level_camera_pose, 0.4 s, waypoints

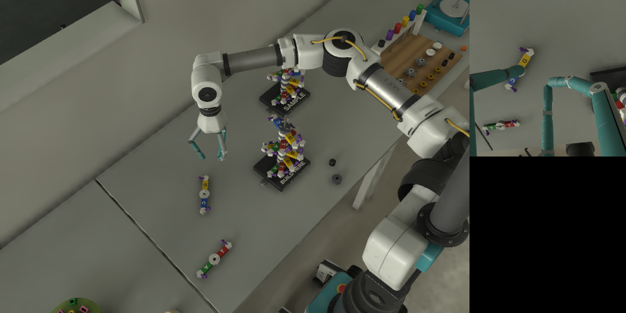R -112 1038 682, 1 100 -9, 100 -1 5, 27, tips 0 -46 200, 6 4 200, -6 3 200. Base. Camera 1936, -5 84 55, 100 6 0
R472759420501600491600499505027t500500500i500500500m500500500 B500500500

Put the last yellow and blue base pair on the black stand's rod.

R463783403500599490600500497027i499499500m501500500
